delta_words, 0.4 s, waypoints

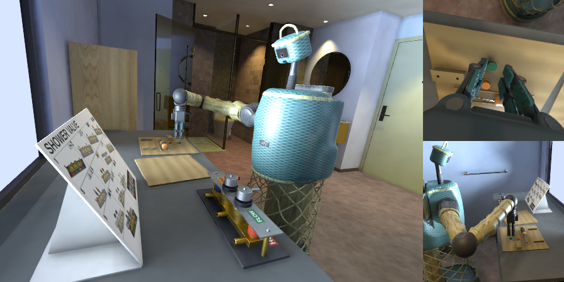R -169 302 1232, 1 100 -1, 23 -1 -97, 34. Base. Camera 364, 2 25 97, 100 -9 0

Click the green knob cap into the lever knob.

R left 1 down 34 away 3 tipaway 0 B500500500
